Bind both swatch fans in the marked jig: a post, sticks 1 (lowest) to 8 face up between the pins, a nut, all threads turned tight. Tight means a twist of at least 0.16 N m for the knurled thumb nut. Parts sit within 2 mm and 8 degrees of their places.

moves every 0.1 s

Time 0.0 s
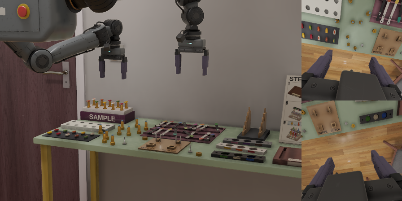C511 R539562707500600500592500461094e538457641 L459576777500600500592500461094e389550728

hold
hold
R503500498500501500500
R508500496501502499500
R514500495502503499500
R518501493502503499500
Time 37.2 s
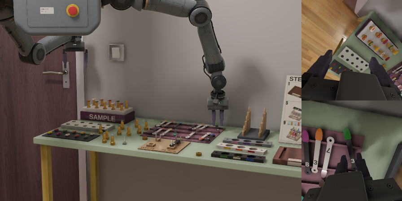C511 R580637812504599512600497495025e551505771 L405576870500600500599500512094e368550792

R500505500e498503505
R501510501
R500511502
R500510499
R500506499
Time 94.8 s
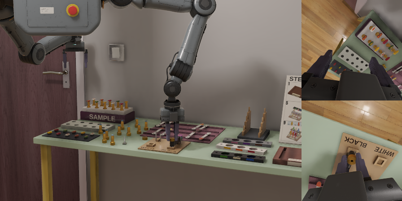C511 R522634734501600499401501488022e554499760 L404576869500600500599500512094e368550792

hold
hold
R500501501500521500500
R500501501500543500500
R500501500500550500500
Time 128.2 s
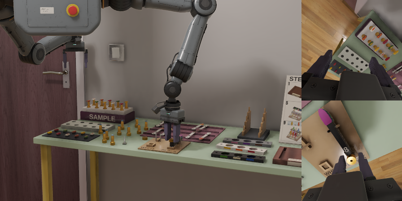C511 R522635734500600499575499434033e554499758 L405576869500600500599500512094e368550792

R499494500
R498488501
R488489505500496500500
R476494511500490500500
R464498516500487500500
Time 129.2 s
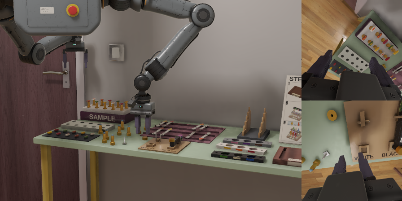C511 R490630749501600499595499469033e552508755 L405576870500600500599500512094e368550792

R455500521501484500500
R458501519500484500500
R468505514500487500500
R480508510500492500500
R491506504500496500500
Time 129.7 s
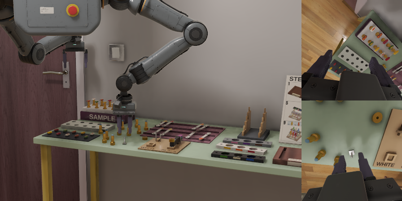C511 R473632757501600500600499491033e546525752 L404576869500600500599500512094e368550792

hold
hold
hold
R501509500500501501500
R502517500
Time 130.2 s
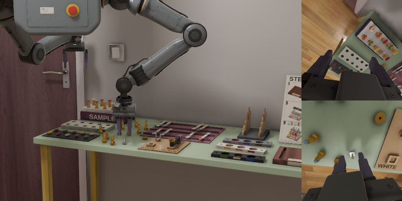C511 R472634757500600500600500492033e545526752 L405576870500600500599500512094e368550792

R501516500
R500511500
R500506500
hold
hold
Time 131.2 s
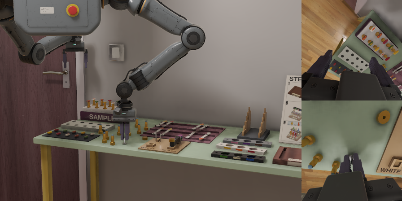C511 R473640757500600500600500492004e544529751 L404576869500600500599500512094e368550792

hold
hold
hold
R500498500
R501491500
R504483499500501500500
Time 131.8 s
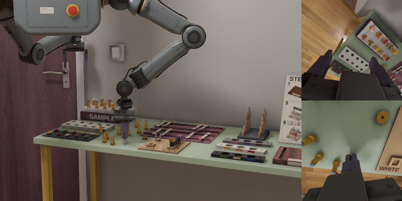C511 R473637757500600500600500491003e544528751 L404576869500600500599500512094e368550792

R515481494500506500500
R528482489500510500500
R537489485500513500500
R541497483500514500500
R542501482500514500500
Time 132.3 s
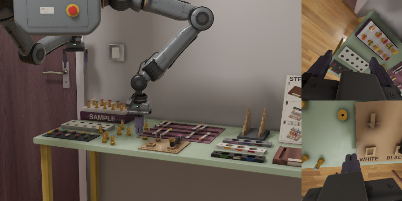C511 R488631750500600499596500473003e551511754 L405576870500600500599500512094e368550792

R540501484500512500500
R529506489500508500500
R516510493500504500500
R506507496
R502502499500500499500
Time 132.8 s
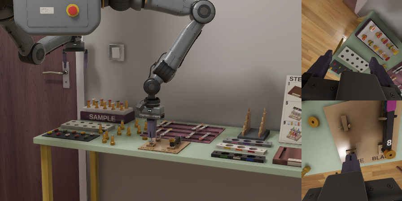C511 R502634745500600500592500460003e553505756 L404576869500600500599500512094e368550792

hold
hold
R500503501
R500505501
R499505501
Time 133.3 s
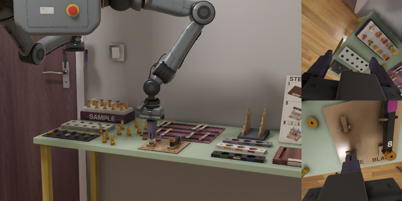C511 R502635745500600500592500460003e553506755 L404576870500600500599500512094e368550792

R500505500
R500505500
R500505500
R500504500
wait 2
R500500500
hold
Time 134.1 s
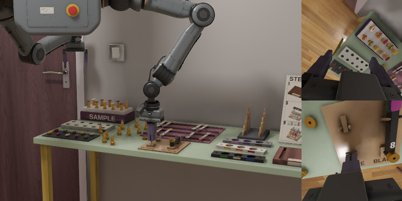C511 R502637745500600499592500460003e552508754 L404576870500600500599500512094e368550792

hold
hold
R500500500500500500524
hold
hold
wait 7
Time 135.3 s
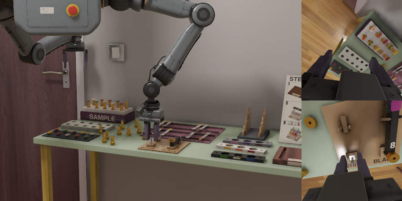C511 R502637745500600499592500460027e552508754 L404576870500600500599500512094e368550792

R500497500
R500489500
R502484505
R507486518
R511490531501500500500
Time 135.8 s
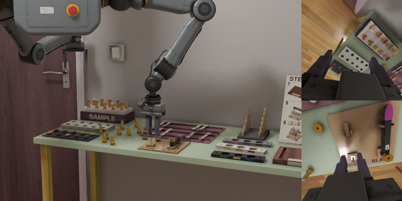C511 R504631750500600500592500460027e553502758 L404576869500600500599500512094e368550792

R514495540
R515499545
R515500548
R516500547
R516500547500499500500
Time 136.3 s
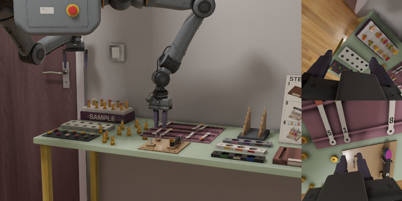C511 R512630776500600500592500460027e554496765 L404576870500600500599500512094e368550792

R516501546
R516504546
R513508539
R507514523500500501500
R503516509
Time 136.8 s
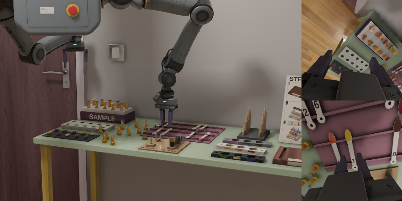C511 R519635795499600500592501461027e552503765 L405576870500600500599500512094e368550792

R501510502
hold
hold
hold
R500505500
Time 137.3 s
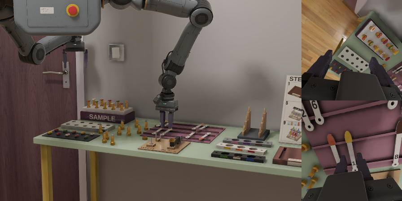C511 R519637795499600500592501461027e552505765 L405576870500600500599500512094e368550792

R500510501
R500511501
R500510500
R501506500
hold
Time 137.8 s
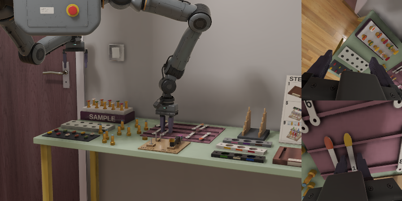C511 R519641795499600500592501461027e551510764 L404576869500600500599500512094e368550792

hold
R500500500500499499482
hold
hold
hold
hold
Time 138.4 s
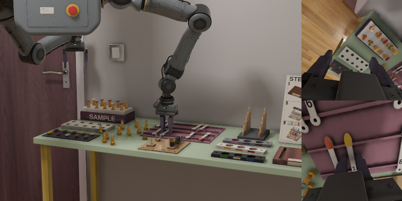C511 R519642795500600500592500462026e551510764 L404576870500600500599500512094e368550792

hold
R500500500500500500495
hold
R500498500
R500490500500500500504
R500482498
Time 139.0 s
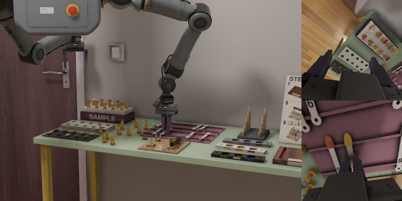C511 R519640795500600500592500462012e551509764 L404576869500600500599500512094e368550792

R497475489
R492473477
R489483465
R487495458500501501500
R485500455
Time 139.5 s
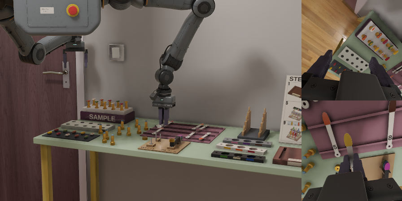C511 R515630781500600500592500461012e553495766 L405576870500600500599500512094e368550792

R486501455
R486501456
R486501458
R490506469
R495510482
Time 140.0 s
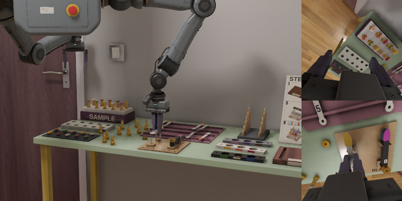C511 R507631758500600500592500461012e554498762 L404576869500600500599500512094e368550792

R497507492
R499502498
R500500500499500499500
hold
R500500501500500500500
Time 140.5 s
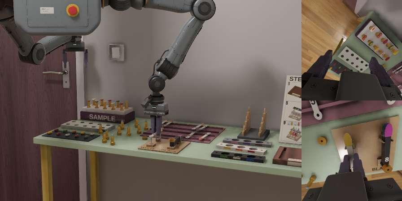C511 R507633756501600500592499461012e553501761 L405576870500600500599500512094e368550792

hold
R500500500
R499502500
R499503500501499501500
R499504501
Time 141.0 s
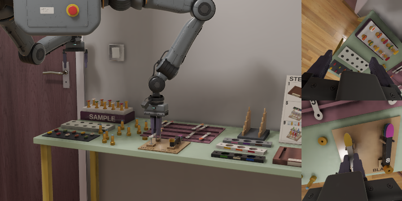C511 R506633756500600501592500461012e553501760 L404576870500600500599500512094e368550792

R500506500500500500500
R500509500
R499512500
R500513500
R500512500
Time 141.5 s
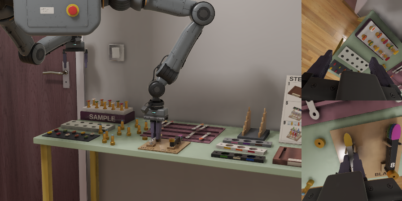C511 R506639756500600500592501461012e553506758 L404576869500600500599500512094e368550792

R500507500
hold
hold
R500500501500500500510
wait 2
R500500500
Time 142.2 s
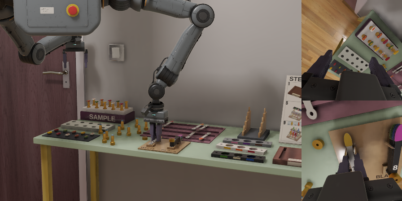C511 R506641757500600501592500461021e552508757 L404576869500600500599500512094e368550792

hold
hold
R501498500
R501485500
R500472503
R502476518
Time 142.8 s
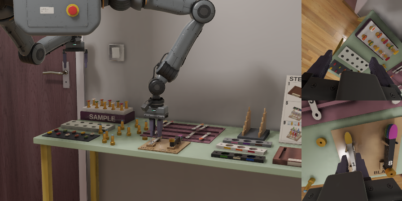C511 R506636757500600500592500462022e553502760 L404576869500600500599500512094e368550792

R503486536
R504494547
R505498550
R505500550
R505501551
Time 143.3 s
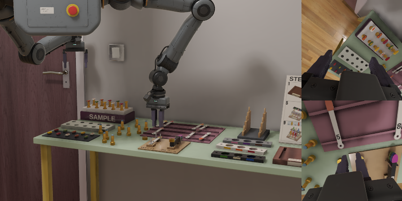C511 R509630781500600501592500461022e553499765 L404576869500600500599500512094e368550792

R505500552
R505500551
R505500551
R504500551
R505500551
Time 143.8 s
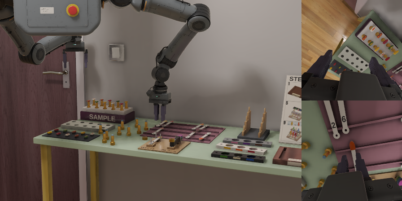C511 R511630807500600501592501461022e550512767 L405576869500600500599500512094e368550792

R505500551
R505502550
R504506546
R502513531
R501518515
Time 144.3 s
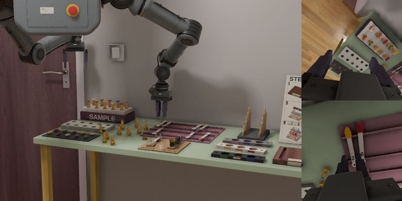C511 R514633835499600500592501461022e541527777 L404576870500600500599500512094e368550792

R501513504
hold
hold
hold
R500505500
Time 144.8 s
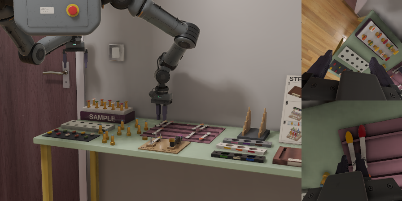C511 R514637836500600500592500461022e539530777 L404576870500600500599500512094e368550792

R501510500
R500511500
R500510500
R501506501
hold
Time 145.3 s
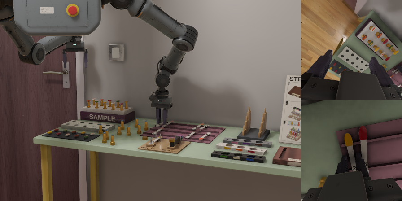C511 R515642836500600500592500461022e538532778 L404576869500600500599500512094e368550792

hold
hold
R500500499499500500487
hold
R499500500500500500500
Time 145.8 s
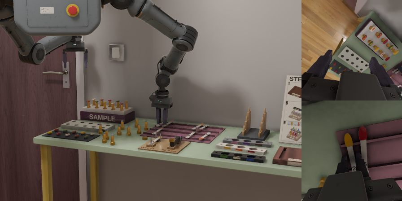C511 R515642836500600500592500461017e537532778 L404576870500600500599500512094e368550792

hold
R500500500
hold
R500494500500500500496
R500484500
R500477492
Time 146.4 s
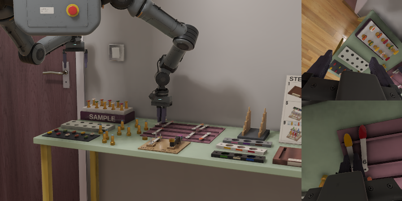C511 R514638836500600500592500461012e539531778 L404576869500600500599500512094e368550792

R499473477
R497479463
R495491454
R494499450
R495501449
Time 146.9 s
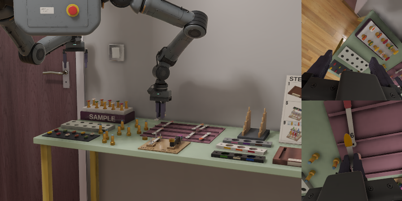C511 R512630816500600500592500461012e548516768 L404576869500600500599500512094e368550792

R495500450
R495500450
R495500449
R495500449
R495500450
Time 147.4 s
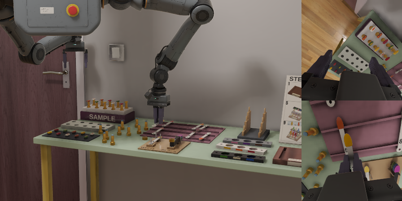C511 R509630787500600500592500461012e553501765 L405576870500600500599500512094e368550792

R495500450
R495501450
R495501450
R496503458
R498508471
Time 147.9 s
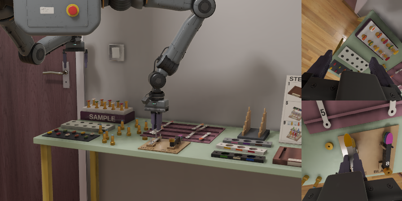C511 R507630760500600500592500461012e554498762 L405576869500600500599500512094e368550792

R498509485
R499505494
hold
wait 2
R500500501
hold
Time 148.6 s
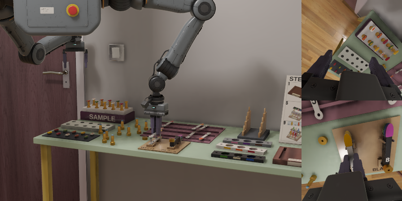C511 R506633756500600500592500461012e553501760 L404576870500600500599500512094e368550792

R500500501
R500500501
R500500501
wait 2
R500501500
R500503500
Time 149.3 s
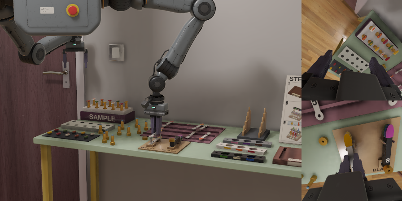C511 R506633757500600500592500461012e553501760 L404576870500600500599500512094e368550792

R500504500
R500506500
R500508500
R500510500
R500512500
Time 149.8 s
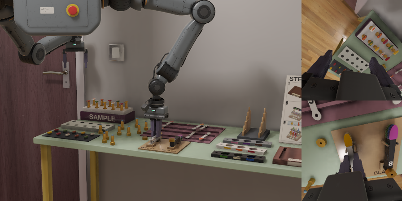C511 R506637757500600500592500462012e553504758 L404576869500600500599500512094e368550792

R500511500
R500506500
hold
hold
R500501500500500500510
R500501500500500500509
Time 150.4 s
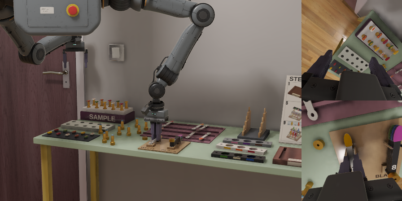C511 R506640757500600500592500461012e552507757 L405576870500600500599500512094e368550792

hold
hold
R500497500
R501485500
R503475502
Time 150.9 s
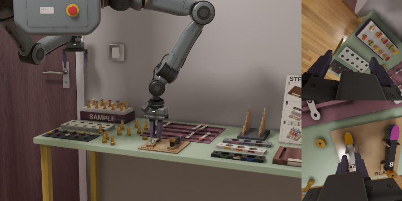C511 R507636757500600500592500461021e553504758 L404576869500600500599500512094e368550792

R512478515500501500500
R522487528500502500500
R529494536500502500500
R532498540500502500500
R533500541500502500500
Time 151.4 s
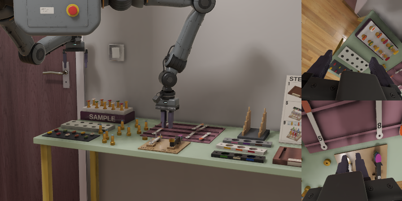C511 R519630772500600500591500459021e554492766 L405576869500600500599500512094e368550792

R533500541500502500500
R533500540500502500500
R533500540500502500500
R532500541500502500500
R532500541500502500500
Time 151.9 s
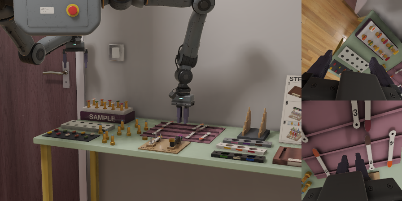C511 R537630795500600500589500455021e553492768 L405576869500600500599500512094e368550792

R533500540500502500500
R533500540500502499500
R533502540500502499500
R530505538500502500500
R520512526500502500500
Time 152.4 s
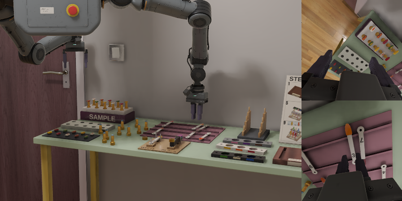C511 R556631817499600500587501451021e551507767 L405576870500600500599500512094e368550792

R510518512
R503514503
hold
hold
hold
hold
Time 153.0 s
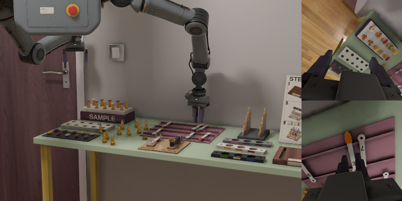C511 R558636820500600500587500451021e549515768 L404576869500600500599500512094e368550792

hold
hold
R501500499
hold
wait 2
R499505500500499500500
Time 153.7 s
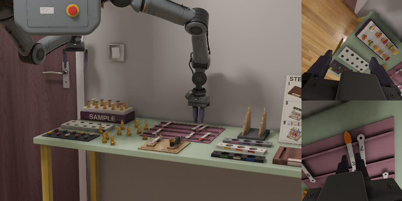C511 R558637820500600500587500451021e549514768 L405576870500600500599500512094e368550792

R498511500e497508505
R498512501500499500500e496509504
R500509501
R500505500
R500502500
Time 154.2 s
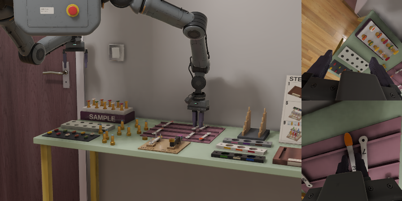C511 R558641820500600500588500452021e547518769 L405576869500600500599500512094e368550792

hold
hold
R500500500500500500488
hold
hold
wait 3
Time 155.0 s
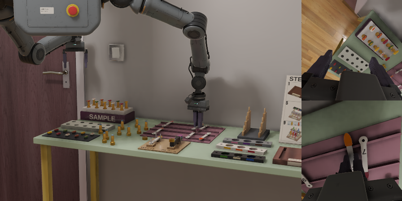C511 R558641820500600500588500452012e547519769 L404576870500600500599500512094e368550792

R500498500500500500496
R500489499
R499479497
R492474488
R481475477500499500500
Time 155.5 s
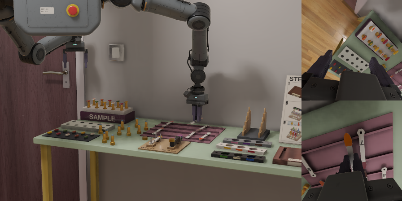C511 R555632817501600500588500452012e551509768 L405576870500600500599500512094e368550792

R472485466500498500500
R468496460500498501500
R467500459500498501500
R467500459500498501500
R468500460500498500500
